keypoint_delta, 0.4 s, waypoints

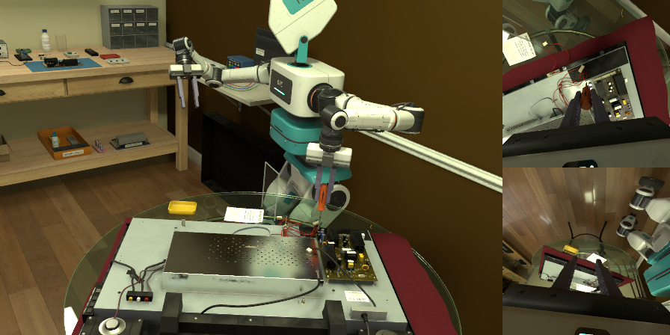R -213 580 1838, 20 82 -54, 93 0 36, 46. L 264 672 1274, 0 100 0, 97 0 -23, 23. Base. Camera 888, 3 42 91, 100 -6 0

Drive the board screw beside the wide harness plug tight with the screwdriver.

R500500500500500499500500500 L501500499474500522524500478 B500500500
